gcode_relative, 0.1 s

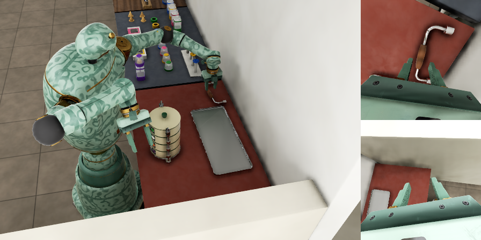R 406 -272 1184, 43 -37 -82, -65 -76 0, 54. L 476 535 842, 0 1 -100, 80 60 1, 42. Base. Camera 777 -999 2134, -21 67 -71, 95 32 2

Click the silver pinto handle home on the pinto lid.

T2 G91 G1 X-0.2 Y-0.2 Z-4.2
